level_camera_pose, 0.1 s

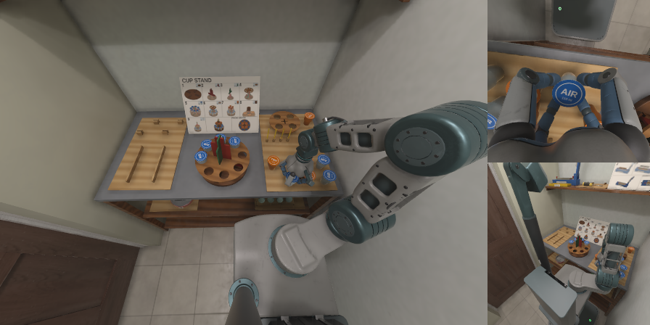R 222 659 349, 0 100 0, -81 0 59, 48, tips 0 -33 157, 33 0 157, 0 34 157, -33 0 157. Base. Camera 730, 0 84 54, 100 0 0
R555665337500600500419500559048t500500500i500500500m500500500r500500500 B500500500

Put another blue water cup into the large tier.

R555664337500600500419500559033t500503499i495500498m500495498r505500498
